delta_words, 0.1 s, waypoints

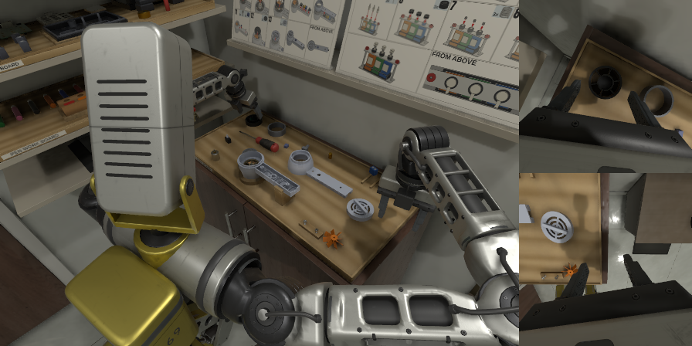R 267 553 433, 0 100 0, 82 0 -57, 63. L -91 611 1040, 24 90 35, 82 0 -57, 86. Base. Camera 683, -6 67 74, 100 9 0

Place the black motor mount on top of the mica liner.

R tipaway 0 L right 4 down 14 away 6 B501500500
